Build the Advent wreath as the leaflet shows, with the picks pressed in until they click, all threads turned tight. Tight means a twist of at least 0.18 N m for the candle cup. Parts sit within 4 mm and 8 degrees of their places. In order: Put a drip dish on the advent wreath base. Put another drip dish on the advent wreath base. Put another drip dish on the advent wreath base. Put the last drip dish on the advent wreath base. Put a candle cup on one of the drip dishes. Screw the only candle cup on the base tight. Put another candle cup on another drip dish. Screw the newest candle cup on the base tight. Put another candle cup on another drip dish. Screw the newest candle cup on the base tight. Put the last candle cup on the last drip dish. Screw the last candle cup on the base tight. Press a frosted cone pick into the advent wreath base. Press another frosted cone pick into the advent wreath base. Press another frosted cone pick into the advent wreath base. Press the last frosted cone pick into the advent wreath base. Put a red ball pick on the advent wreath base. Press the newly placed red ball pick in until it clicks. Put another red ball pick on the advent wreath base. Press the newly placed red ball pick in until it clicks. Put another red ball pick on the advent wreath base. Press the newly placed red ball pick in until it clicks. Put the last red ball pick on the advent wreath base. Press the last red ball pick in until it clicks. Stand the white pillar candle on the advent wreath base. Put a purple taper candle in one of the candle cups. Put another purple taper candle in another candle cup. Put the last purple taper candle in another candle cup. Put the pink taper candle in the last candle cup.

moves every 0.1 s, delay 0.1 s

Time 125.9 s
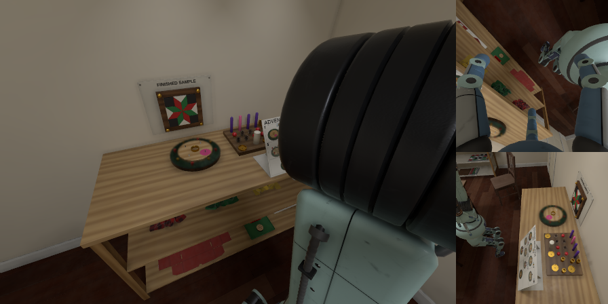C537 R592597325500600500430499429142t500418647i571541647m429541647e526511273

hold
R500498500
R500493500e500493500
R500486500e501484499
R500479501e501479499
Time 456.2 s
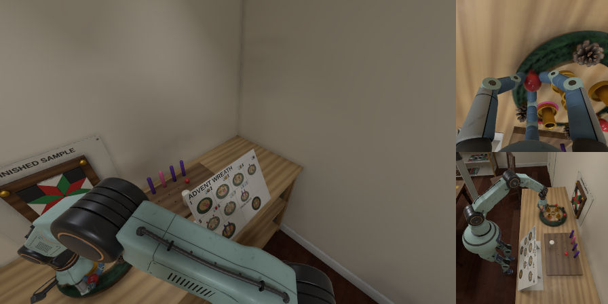C537 R384677304500600500448500585027t500480647i519511646m481511647e453562291

R500492500t500496500i504502500m497502500
R500488500t500496499m497502499
R500487500
R500492500t500497500i500499500
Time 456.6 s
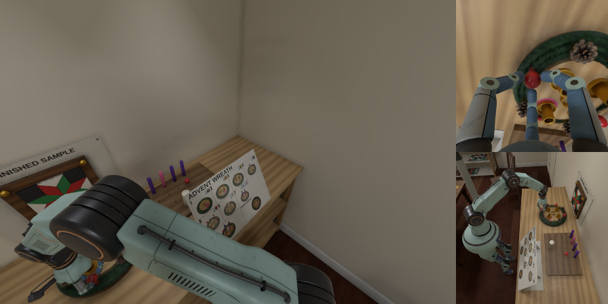C537 R384674304500600500448500585034t500476647i522513646m478513647e454560290

Ri499500500m499500500
Rt500499500
Ri500500501
Rt500506500i496497501m505497500
Rt500505500i498498500m503498500
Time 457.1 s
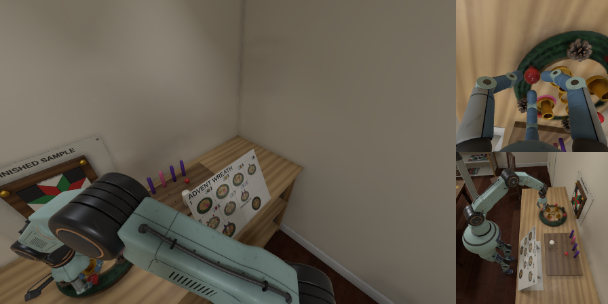C537 R384672304500600500448500585037t500474647i522513647m477513647e454559290

Rt500507497i492495496m509495496
Rt500505500i495497500m504498500
Rt500504500i496498500m503498500
Rm501499502
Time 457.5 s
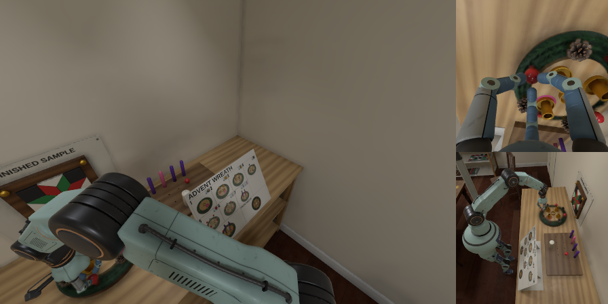C537 R384672304500600500448500585021t500482646i516509646m483510646e454559290

Rt500503500i497499500m503498500
Rt500507497i491495496m508495496
Rt500501500i498499500m502499500
Rt500505498i493496497m507496497
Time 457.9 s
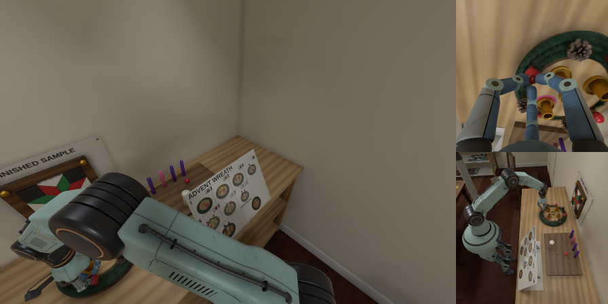C537 R384672304500600500448500585011t500487645i511507645m488507645e454559290

Rt500497502i503502502m497502502
R500502500t500503499i496498498m504498498
R500503500t500497501i504502502m497502502
R500504500t500498501
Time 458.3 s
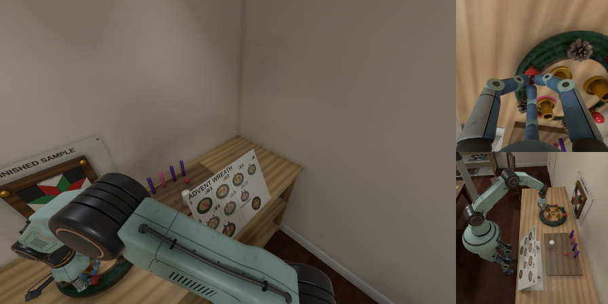C537 R384673304500600500448500585008t500487645i509506644m490506645e454560290

R500505500
R500506500i503502502
R500506500i502501501
R500507500
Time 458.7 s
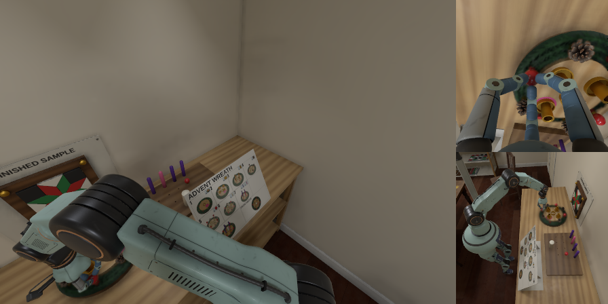C537 R384674305500600500448499585015t500485646i513508647m487508646e453560291

R500508500
hold
hold
R501497501t500486500i513507500m488506500
R502487504t500481500i516509500m485509500
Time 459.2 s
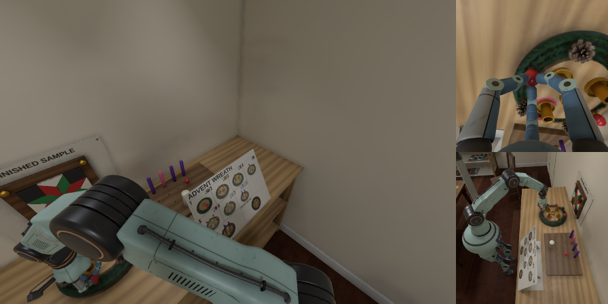C537 R383674305500600500448499585016t500485646i514508647m486508646e453561291

R508478516500499500500t500484500i513508500m486508500
R515474529500497500500t500495500i505503500m495503500
R521479543500495500500t500502500i499500500
R524487551501494500500m502499500
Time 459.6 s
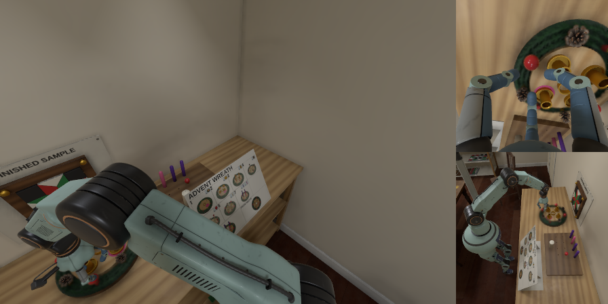C537 R387666311500600500446500584048t500467647i528516647m473516647e458555294

R526492554501493500500i498499500
R526496554501492500500
R527498554502491500500
R527500556503491500500
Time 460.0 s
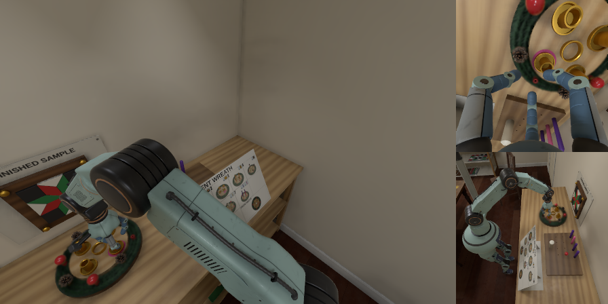C537 R399662337499600501436498577043t500470647i526515647m474515646e466550307

R527500556503492500500
R527500555503492500500
R527500555503492500500
R527500554503492500500
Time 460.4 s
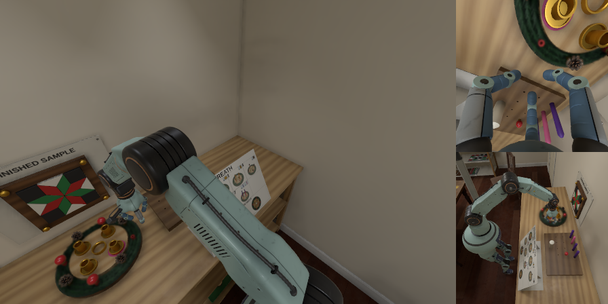C537 R410662358498600504428496569043t500470647i525515647m474515646e471551315

R527500555503492500500
R527500555503492500500
R526500554503492499500
R527500554503492499500
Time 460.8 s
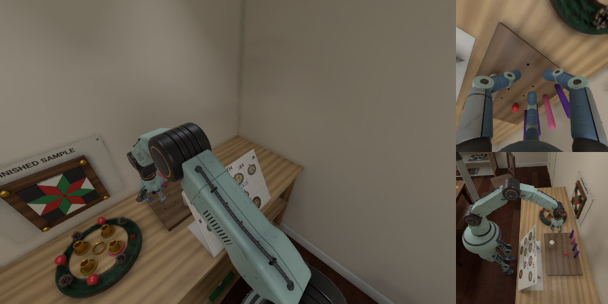C537 R421662382497600507420493560043t500470647i525515647m474515646e477554326

R527501556503492500500
R527502555502492500500
R526506554502493499500
R524510551502494499500
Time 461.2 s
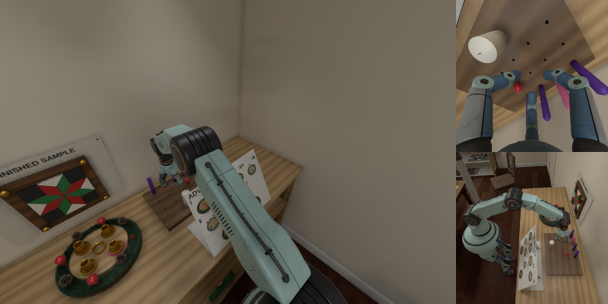C537 R433662406496599509413492549043t500470647i525515647m474515646e483563337

R520516541501496500500
R515521529501498500500
R507522515501499500500
R502520505
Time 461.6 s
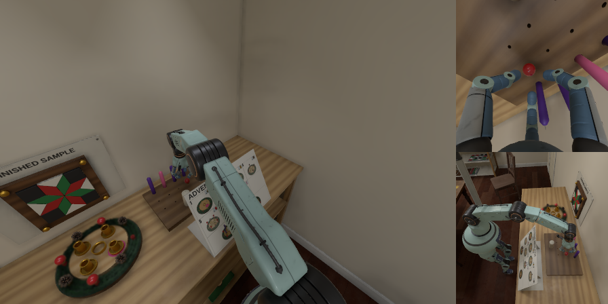C537 R441669424496599510410492544043t500470647i525515647m474515646e486579347

R500512501
R499504500
hold
hold
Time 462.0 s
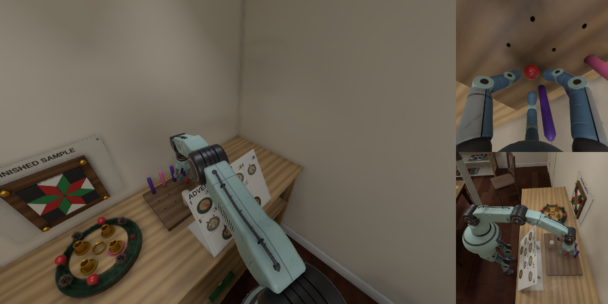C537 R442674426496599511410492543043t500470647i525515647m474515646e486583348

R500508500
R500516499
R500519499
R500515500
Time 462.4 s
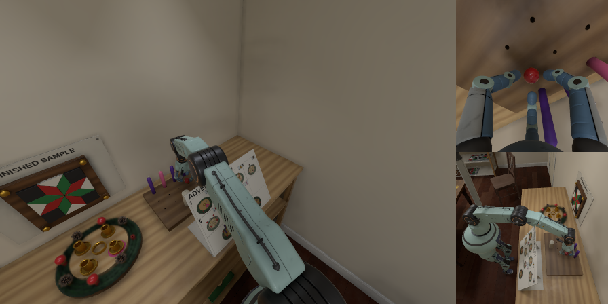C537 R442679425496599511410492543043t500470647i525515647m474515646e486586349

R500509500
hold
hold
hold
Rt500505500i496497500m504498500
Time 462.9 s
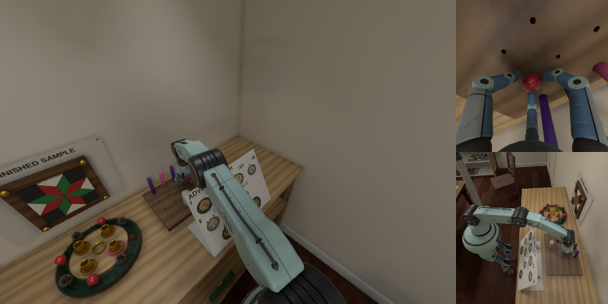C537 R442682425496599511410492543043t500470647i525515647m474515646e486588349

hold
Rt500505500i495497500m504498500
Rt500505500i495497500m504497500
Rt500505500i495498500m504497500
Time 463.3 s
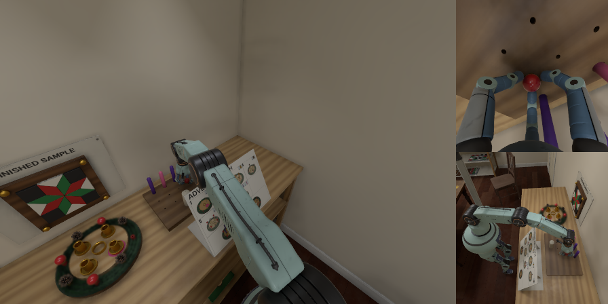C537 R442682425496599511410492543034t500476646i521512647m478513646e486588349

Rt500505500i495497500m504497500
Rt500501499i498499499m501499499
Rt500505497i493495496m507496496
Rt500510495i487492493m514492493
Rt500514494i483490491m517490491
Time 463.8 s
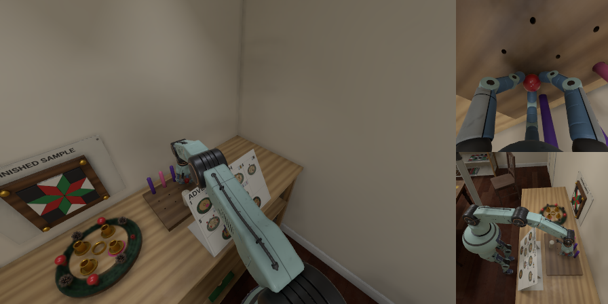C537 R442682425496599511410492543029t500478646i519511647m480512647e486588349

R500498500t500511496i486493494m514492494
R500490500
R500480499
R497470493500499500500i487492493
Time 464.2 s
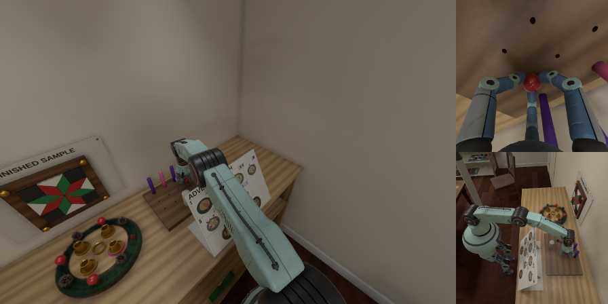C537 R442680425496599511410492543027t500479646i518510646m481511646e486586349

R492464484500497500500
R484467469500491500500
R476474456500485500500
R471484448499481499500t500508497i489494495m511493495
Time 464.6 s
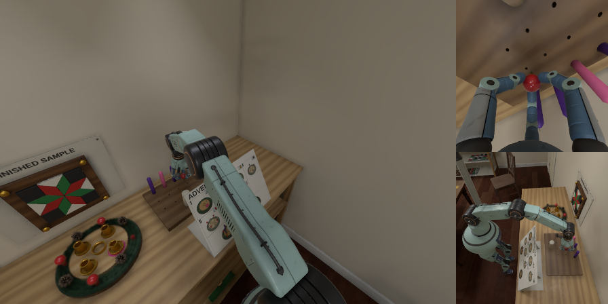C537 R438666418495599511408491537027t500479646i518510646m481511646e485571344

R470491445499479499500
R471497445499479500500t500510496i488493494m513492494
R470498444499479500500t500509496i489494495m511494495
R470500444500479500500t500510496m512493495
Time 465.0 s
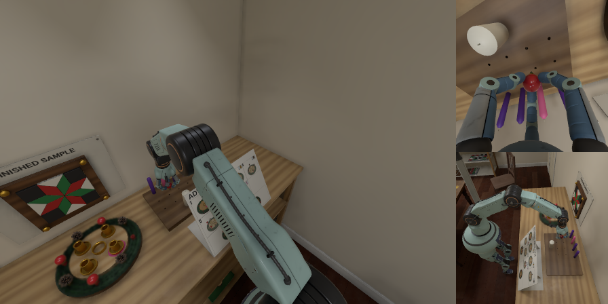C537 R426662395493599509401492508027t500479646i518510646m480511646e480557332

R470500445500479500500i488493494m513493494
R470501445499478500500
R471502446499479500500t500511495i487492493m514492493
R471505446499480500500t500509496i489493494m512493494
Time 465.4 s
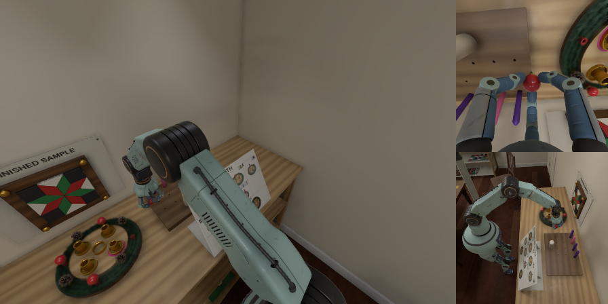C537 R411662368490599506404492472027t500479646i518510646m481511646e473550318

R472508448500481500500i489494495m511493495
R477513458500486500500i488494494
R483518469499493500500i489494495
R491520485499498500500
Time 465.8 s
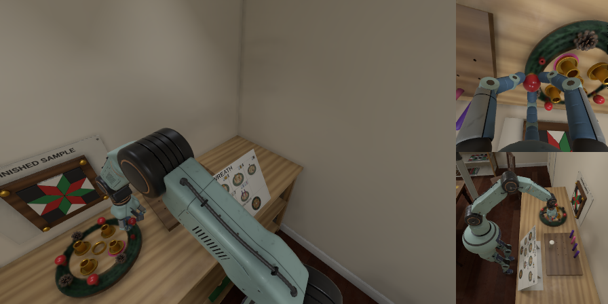C537 R401666348489599504413493450027t500479646i518510646m480511646e467552311

R497519495
R500512500
hold
hold
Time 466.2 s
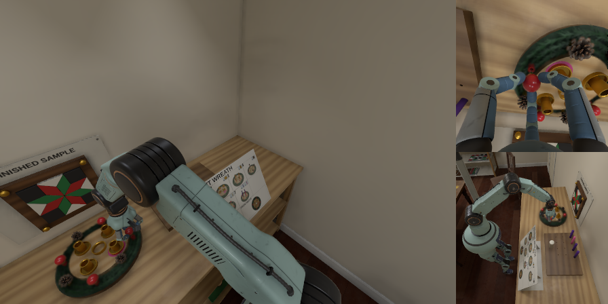C537 R399673345490599503414492450027t500479646i518510646m480511646e465555311

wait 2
R500501500
R501503499
R501503499
R500503500
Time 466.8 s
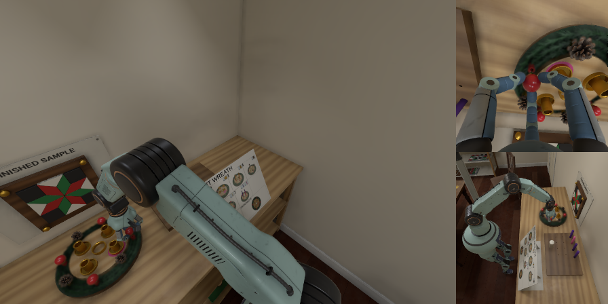C537 R399673345489599503414492450027t500479646i518510646m480511646e465555311

R500502500
R500502500
R500502500
R500502500
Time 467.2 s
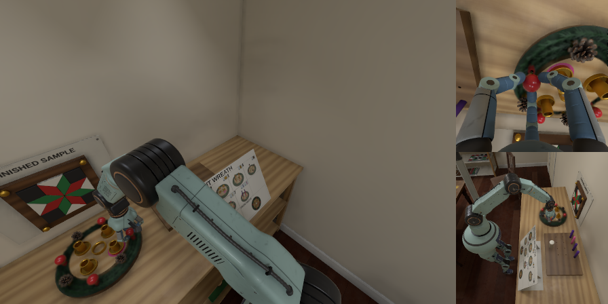C537 R399674345489599503414492450027t500479646i518510646m480511646e465556311

R500502500
R500502500
R500502500
R500502500
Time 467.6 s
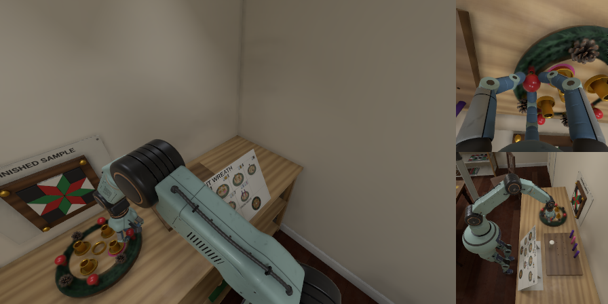C537 R399675345489599503414492450027t500479646i518510646m480511646e464556311

R500503500
R500504500
R500505500
R500506500
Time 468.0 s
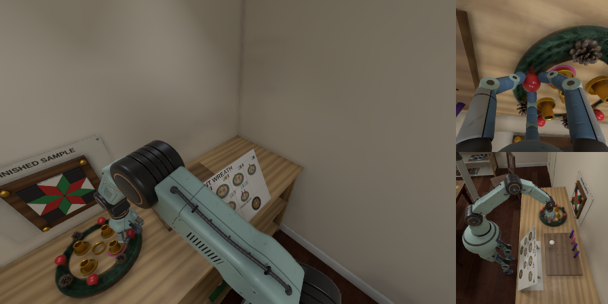C537 R399677345489599503414492450027t500479646i518510646m480511646e464557311

R500505500
hold
R500500500t500510496i488492494m513492494
hold
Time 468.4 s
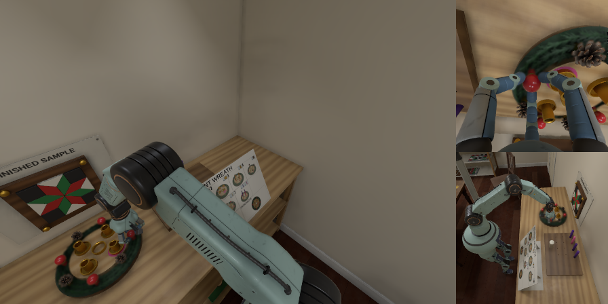C537 R399678345489599503414492450027t500479646i518510646m480511646e464558311

hold
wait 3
R500499500t500506498i493496497m507496497
R500497500t500501500i499500500m501500500
R500495500t500498500i502501500m498501500
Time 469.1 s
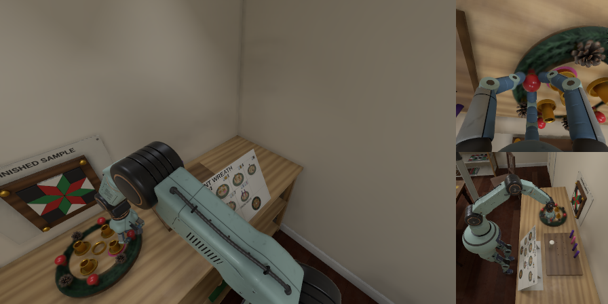C537 R399677345489599503414492450027t500478646i518510646m480511646e464558311

R501492500t500497500i503502500m497502500
R501488500
R501487500
R500492500t500499500i502501500
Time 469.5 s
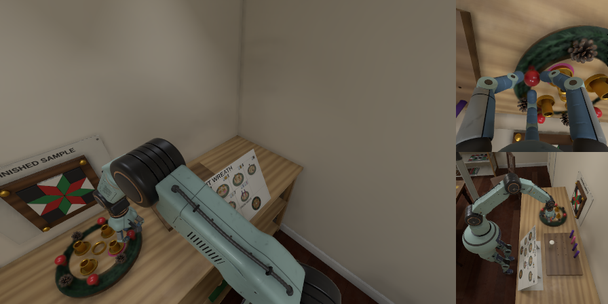C537 R400673345489599503414492450034t500475647i521512647m477513646e465555311

R500497500t500499500
Rt500499500
Rt500499500
Rt500506500i495497500m505497500
Rt500503499i497499499m502499499
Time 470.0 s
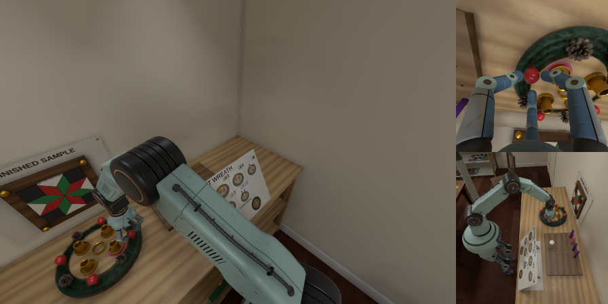C537 R400672345489599503414492450034t500475647i522512647m478513646e465554310

Rt500509497i489494496m511494496
Rt500505500i496498500m504498500
Rt500503501m502499501
Rt500501502i500500502m500500502
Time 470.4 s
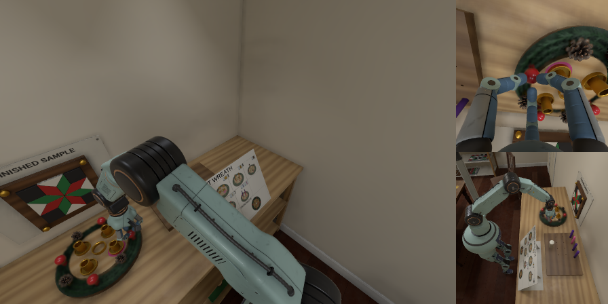C537 R400672345489599503414492450019t500482645i515509645m484509645e465554311

Rt500502501i498499501m502498501
Rt500501500i498499500m501499500
Rt500509496i488493494m511493495
Rt500501500i499499500m501500500
Rt500505498i494496497m506497497
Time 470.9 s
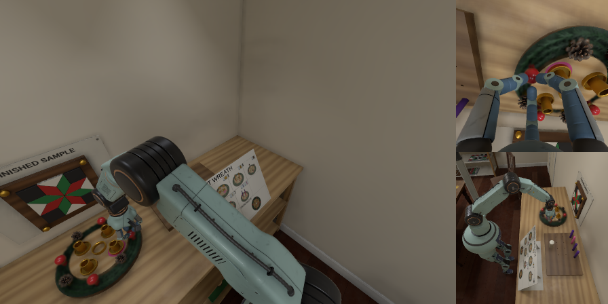C537 R400672345489599503414492450014t500485646i512507646m486508646e465554311

R500501500t500496502i505503503m497502503
R500503500m498501502
R500504500
R500504500
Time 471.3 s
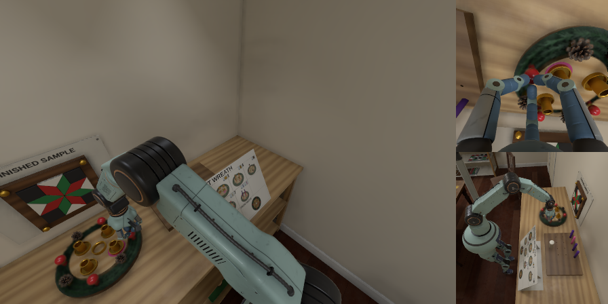C537 R400672345489599503414492450012t500486646i511506646m488507646e465554311

R500504500
R500504500
R500505500
R500506500
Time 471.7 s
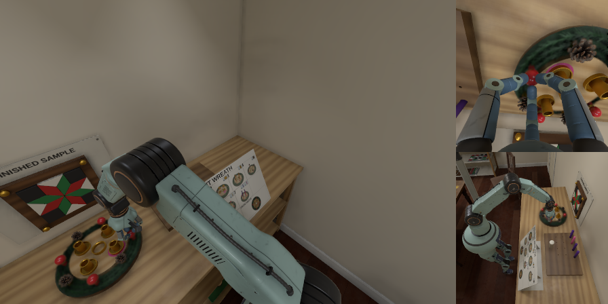C537 R399674345489599503414492450015t500484647i513508647m487508647e465555311

R500506500
R501507500
R501507500
hold
R500507499
hold
R500506500t500493501i505503500m495503500
R502498501t500479500i518510499m483510499
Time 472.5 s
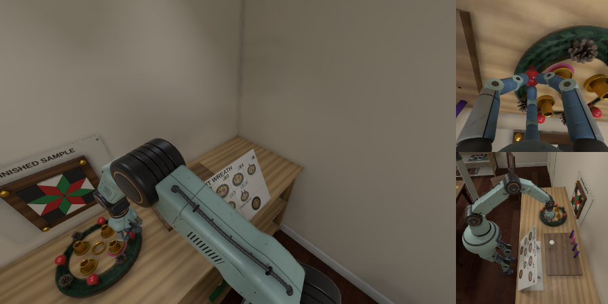C537 R399674345489599503414492450016t500484646i514508647m486508647e464556311

R504489503t500476500i520511499m480512499
R514480513t500486499i514508500m484509499
R526478523t500498499i504502500m495503500
R535480533500500499500t500503500m501499501
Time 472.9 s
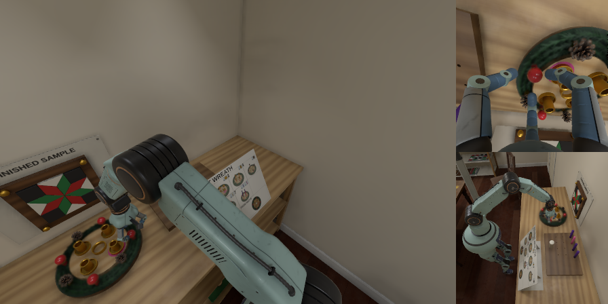C537 R402670347489599503414492450056t500463646i530518646m469518646e468552312

R541482539499500497500m503498501
R543485541499500495500i499499501
R544487541499500495500t500501500
R544488541499500495500
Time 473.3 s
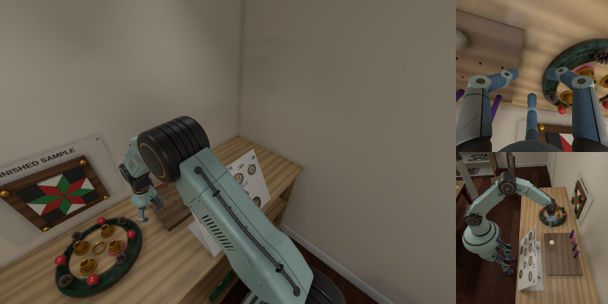C537 R419662363493600502414495450053t500466646i530517646m470517647e477546318

R544489541499500495500i499500500
R543491541499500496500
R540494538500500497500
R532498530
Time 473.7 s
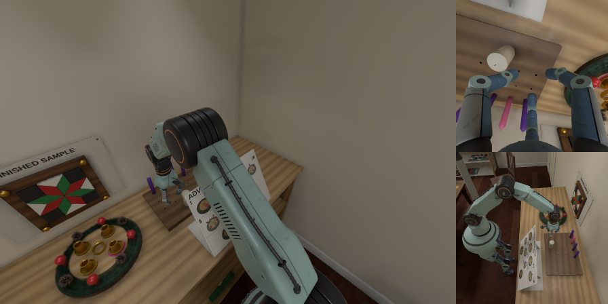C537 R440657383499600500414499450052t500466646i529517647m471517647e488546328

R523504520
R512511511
R504515504
R500510501
